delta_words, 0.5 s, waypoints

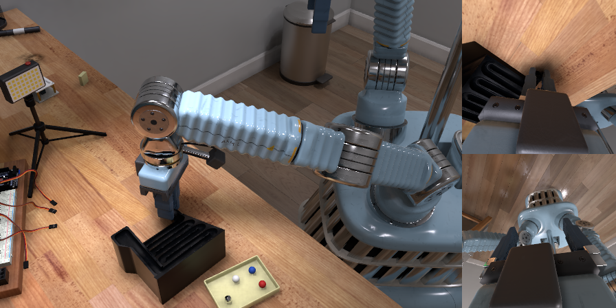R 174 446 898, 0 100 0, 4 0 100, 94. L -120 639 543, -3 100 -2, 30 3 95, 16. Camera 1410, -1 68 73, 100 1 0

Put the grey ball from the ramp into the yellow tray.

R right 0 tipaway 0 L down 2 tipaway 0 close 8
